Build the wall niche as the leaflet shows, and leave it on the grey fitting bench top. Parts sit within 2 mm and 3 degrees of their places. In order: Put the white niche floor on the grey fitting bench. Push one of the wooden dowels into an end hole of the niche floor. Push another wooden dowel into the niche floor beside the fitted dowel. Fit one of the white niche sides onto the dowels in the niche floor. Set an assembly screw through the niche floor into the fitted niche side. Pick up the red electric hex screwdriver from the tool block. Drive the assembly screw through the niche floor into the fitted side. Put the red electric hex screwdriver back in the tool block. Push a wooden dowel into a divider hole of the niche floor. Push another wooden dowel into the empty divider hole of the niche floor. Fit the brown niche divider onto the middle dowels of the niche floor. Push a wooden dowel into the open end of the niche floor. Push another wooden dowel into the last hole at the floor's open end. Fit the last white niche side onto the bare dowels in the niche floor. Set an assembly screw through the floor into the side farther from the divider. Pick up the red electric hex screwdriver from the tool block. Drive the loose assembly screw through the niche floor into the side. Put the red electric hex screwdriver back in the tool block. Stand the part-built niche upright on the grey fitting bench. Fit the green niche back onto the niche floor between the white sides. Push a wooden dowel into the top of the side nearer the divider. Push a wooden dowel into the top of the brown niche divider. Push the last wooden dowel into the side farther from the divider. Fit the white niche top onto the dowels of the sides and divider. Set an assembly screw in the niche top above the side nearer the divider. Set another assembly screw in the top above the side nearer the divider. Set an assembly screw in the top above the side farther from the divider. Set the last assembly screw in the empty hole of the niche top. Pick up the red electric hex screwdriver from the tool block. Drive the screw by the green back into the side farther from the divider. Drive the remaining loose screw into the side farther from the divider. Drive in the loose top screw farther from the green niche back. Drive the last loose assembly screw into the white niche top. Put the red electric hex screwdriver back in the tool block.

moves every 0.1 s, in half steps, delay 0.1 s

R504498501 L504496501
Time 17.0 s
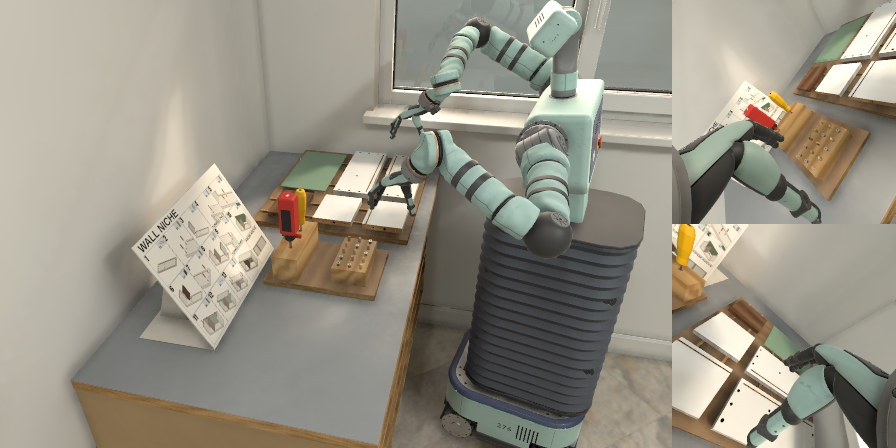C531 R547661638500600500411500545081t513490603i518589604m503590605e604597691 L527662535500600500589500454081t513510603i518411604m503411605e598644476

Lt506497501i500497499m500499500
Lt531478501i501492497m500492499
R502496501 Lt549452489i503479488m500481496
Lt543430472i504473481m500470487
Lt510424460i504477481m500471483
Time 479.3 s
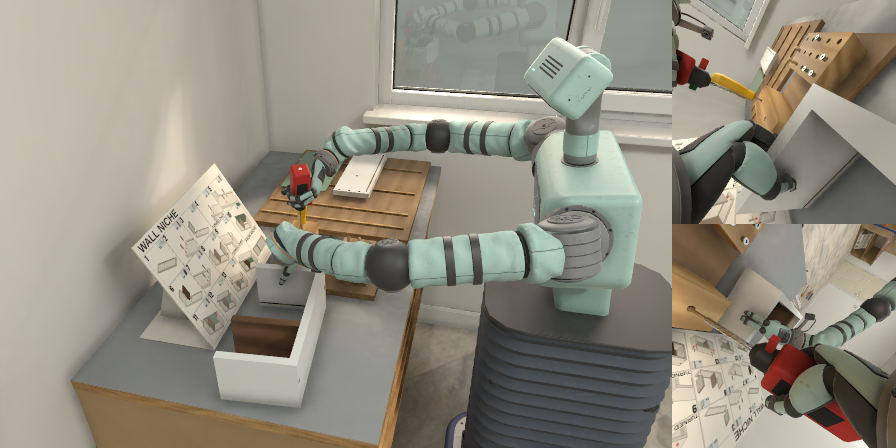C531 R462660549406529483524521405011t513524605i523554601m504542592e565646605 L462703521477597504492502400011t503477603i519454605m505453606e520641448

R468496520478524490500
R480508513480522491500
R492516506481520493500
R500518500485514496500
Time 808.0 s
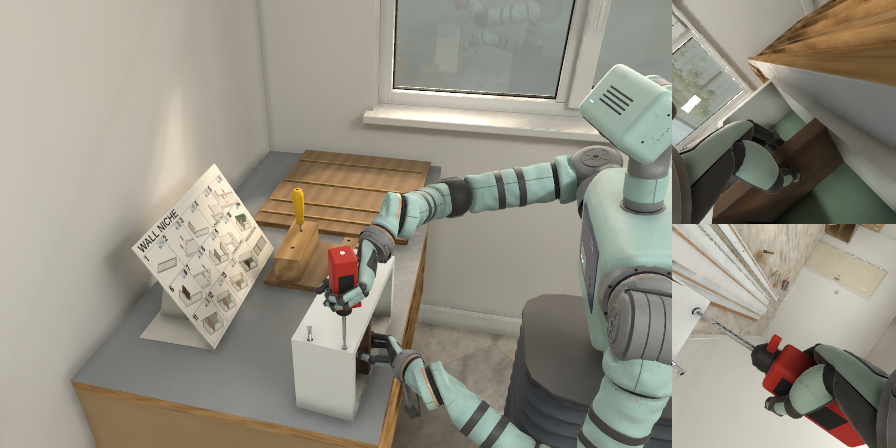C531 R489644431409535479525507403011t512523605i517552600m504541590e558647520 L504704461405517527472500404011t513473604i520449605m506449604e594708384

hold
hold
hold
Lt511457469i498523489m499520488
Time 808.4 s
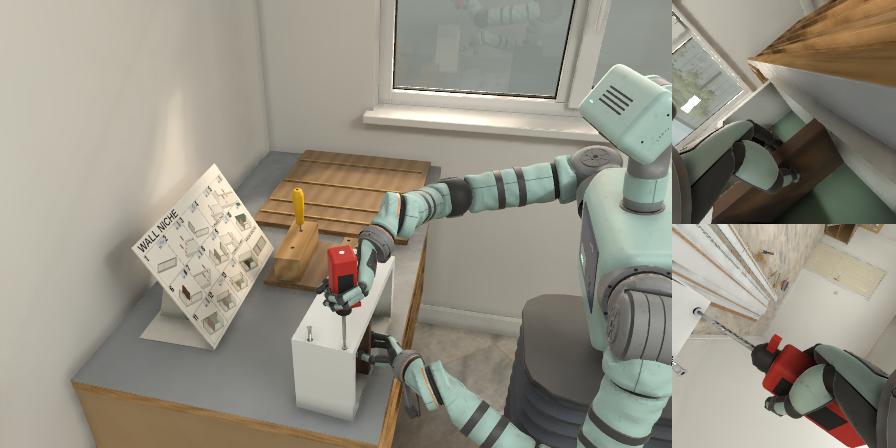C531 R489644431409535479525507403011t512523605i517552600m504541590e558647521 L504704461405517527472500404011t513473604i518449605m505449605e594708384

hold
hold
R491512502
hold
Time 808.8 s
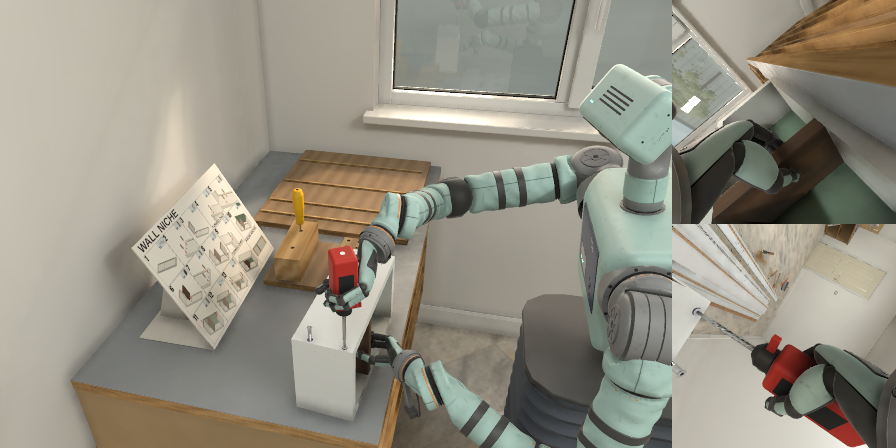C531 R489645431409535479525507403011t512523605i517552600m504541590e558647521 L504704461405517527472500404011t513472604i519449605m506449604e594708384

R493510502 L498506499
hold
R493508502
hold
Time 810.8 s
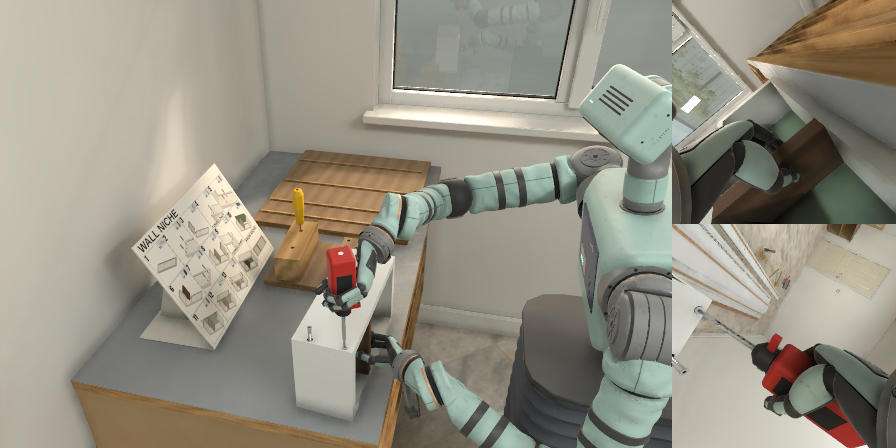C531 R489645431408534480524508403011t513523605i518552600m504541590e558648520 L504704461405517527472500404011t513473604i519449605m506449604e594708384

hold
hold
hold
hold
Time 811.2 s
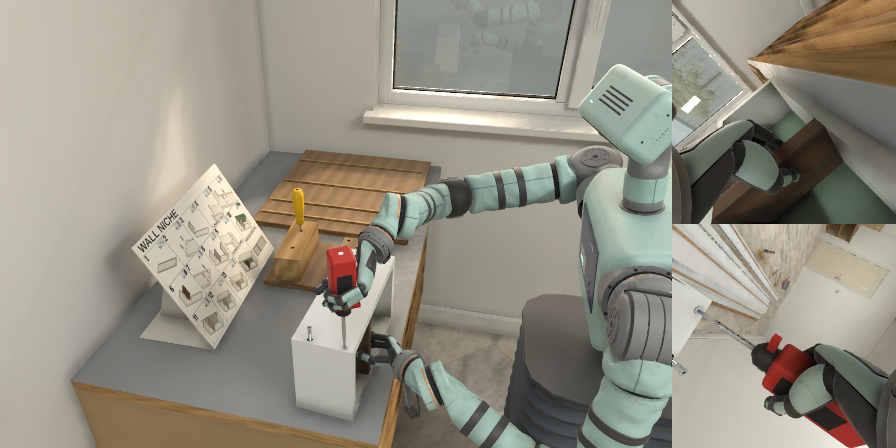C531 R489645431408535480524507403011t513523605i518552600m504541590e558647520 L504704461405517527472500404011t513473604i519449605m506449604e594708384

hold
R495508503501506502500 Lt510457470m498520489
hold
R493508502
hold
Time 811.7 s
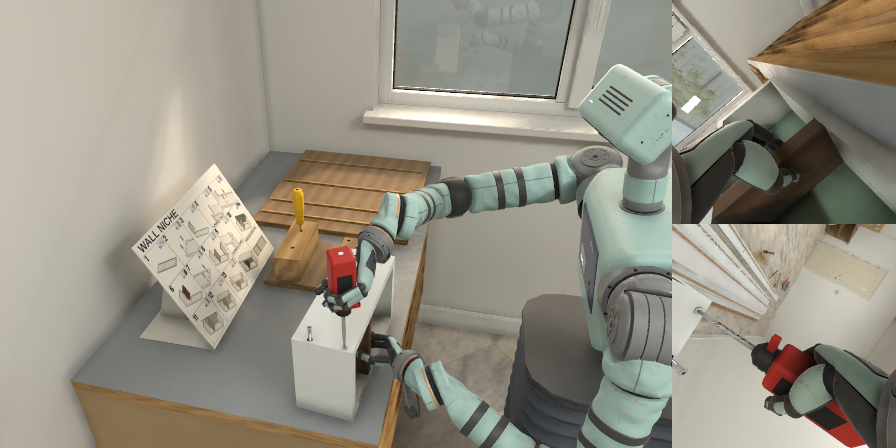C531 R489645431409535479525507403011t513523605i518552600m504541590e558647520 L504704461405517527472500404011t512473604i519449605m506449604e594708384

hold
hold
hold
hold
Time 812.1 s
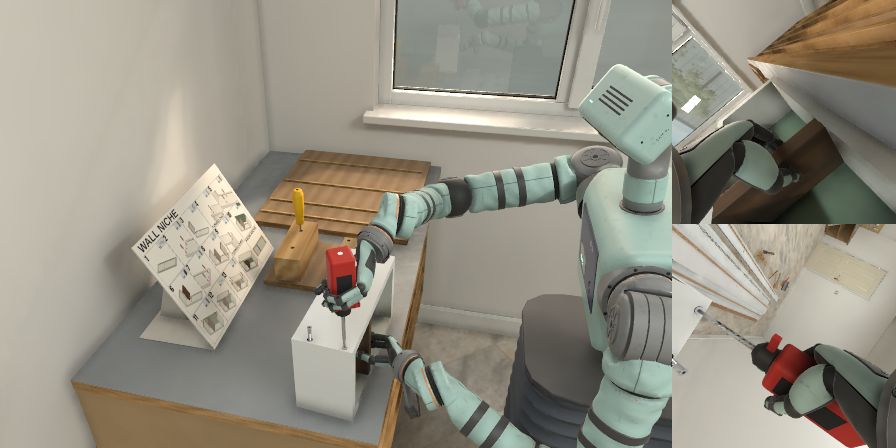C531 R488645431409535479525507403011t513523605i518552600m504541590e558647520 L504704461405517527472500404011t512473604i519449605m506449604e594708384

hold
hold
hold
R496508501501508502500
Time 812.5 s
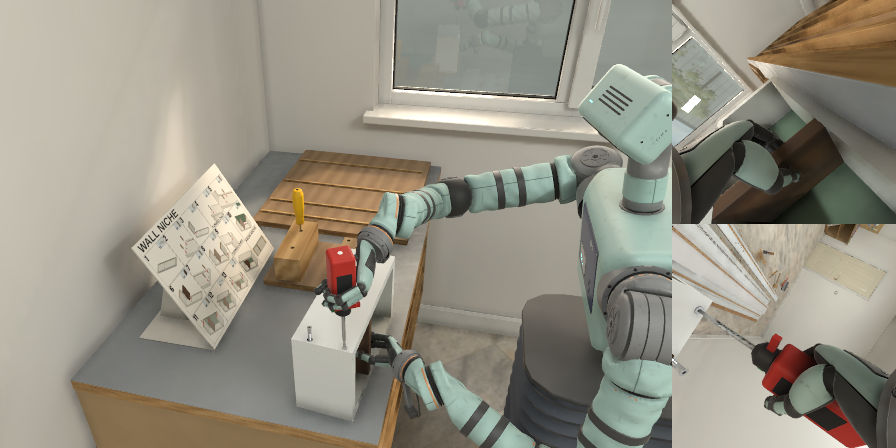C531 R489645431409535479525507403011t513523605i518552600m504541590e558647521 L504704461405517527472500404011t512473604i519449605m506449604e594708384

hold
hold
hold
hold
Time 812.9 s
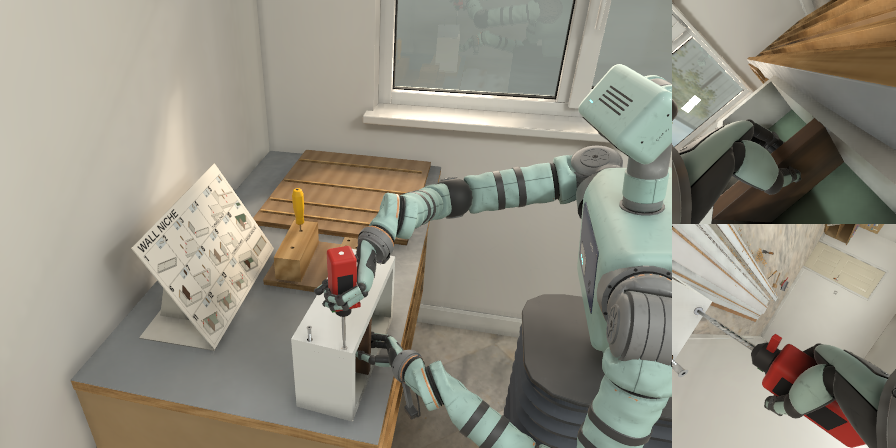C531 R489645431409534479525507403011t513523605i518552600m504541590e558648521 L504704461405517527472500404011t512473604i519449605m506449604e594708384

hold
hold
hold
hold
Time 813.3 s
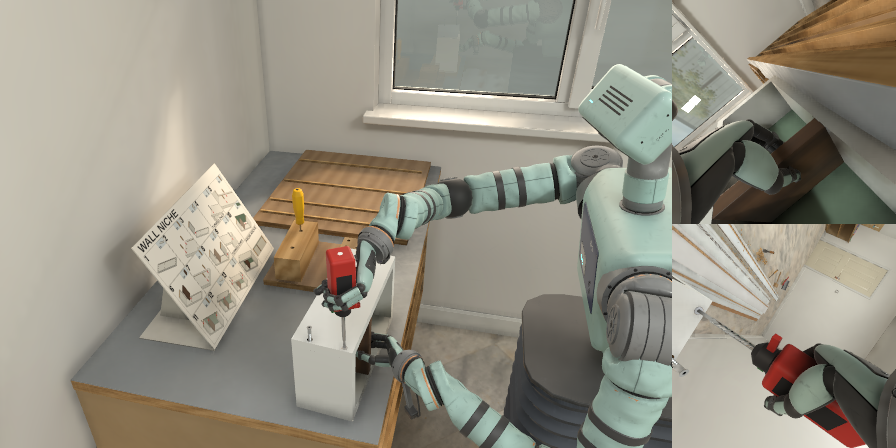C531 R488645431409535480524507403011t513523605i518552600m504541590e558648520 L504704461405517527472500404011t512473604i519449605m506449604e594708384

hold
hold
hold
hold
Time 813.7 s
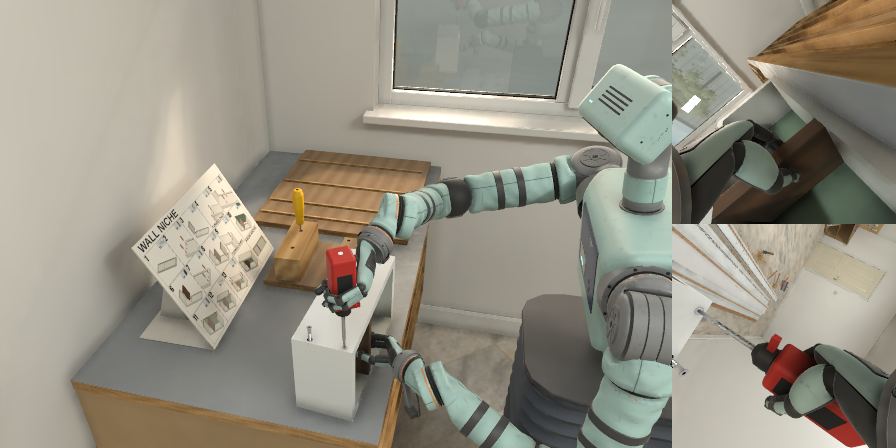C531 R489645431409535478526507404010t513523605i518552600m504541590e558648521 L504704461405517527472500404011t512473604i519449605m506449604e594708384

hold
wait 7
R495500503
R497494503
R497486503
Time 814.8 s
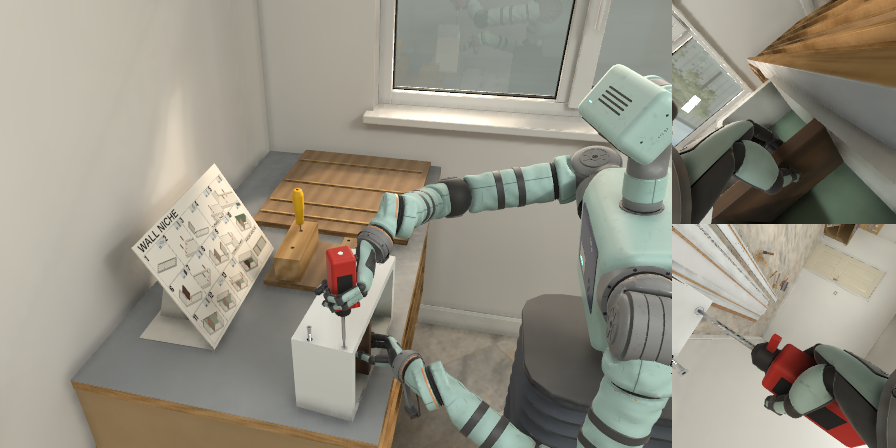C531 R488645431409535478526507404011t513523605i518552600m504541590e558647521 L504704461405517527472500404011t512473604i519449605m506449604e594708384

R501478502
R504460501
R506442502
R487452509501510496500
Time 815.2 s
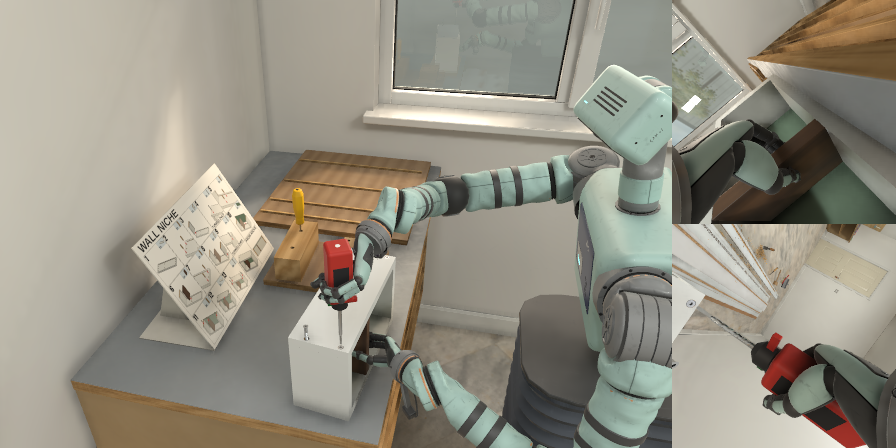C531 R487640431408533480524507403011t515523605i518552600m504541590e558646521 L503704461405517527472500404011t512473604i518449605m507449605e594708384

R458466518501512496500
R441480526501512498500
R439486527499512498500
R453490523499510498500
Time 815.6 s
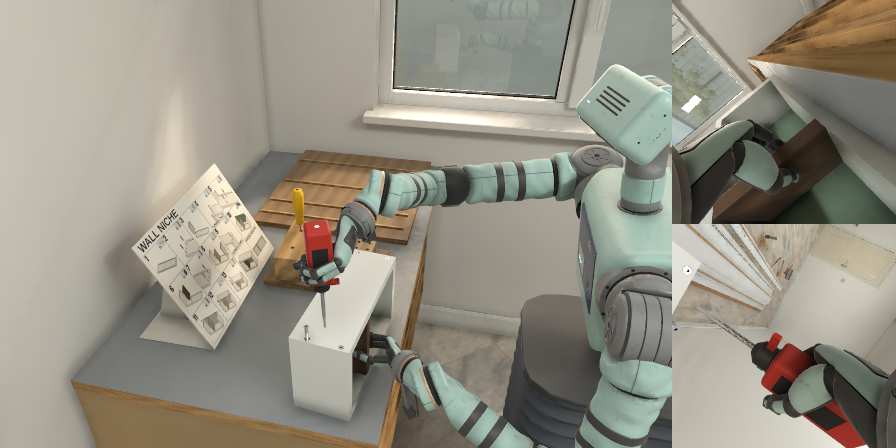C531 R477634436407534488516507402011t515523605i518552600m504541590e557639518 L503704461405517527472500404011t512473604i519449605m507449605e594708384

R471492515500506500500
R487494509
R497496503
hold
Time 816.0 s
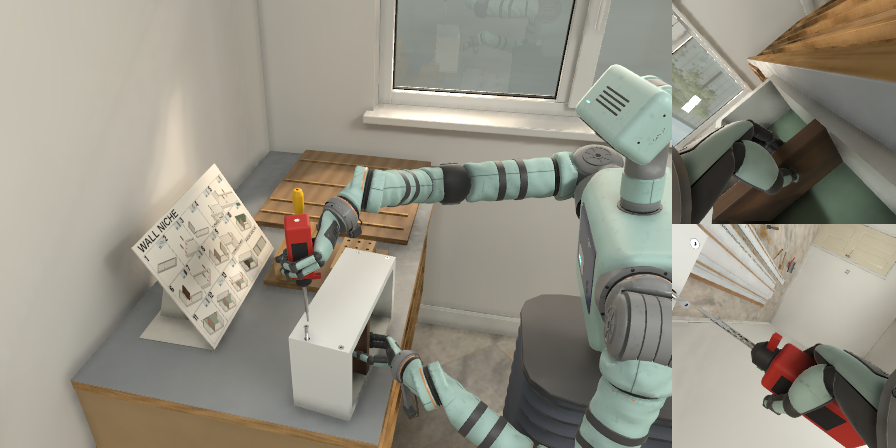C531 R471633438407535491512507401011t515523605i518552600m504541590e556636515 L503704461405517527472500404011t512473604i519449605m507449605e594708384

hold
Li498522490m497521488
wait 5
R503504503
R500510506
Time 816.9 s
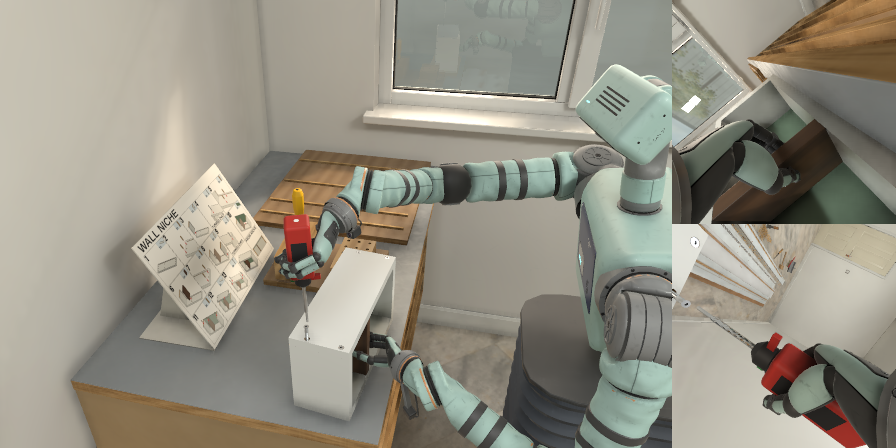C531 R471633438407534491512507401011t515523605i518552600m504541590e556636515 L503704461405517527472500404011t512473604i518449605m506449605e594708384

R498510506499500498500
R498508506
R501504504
hold
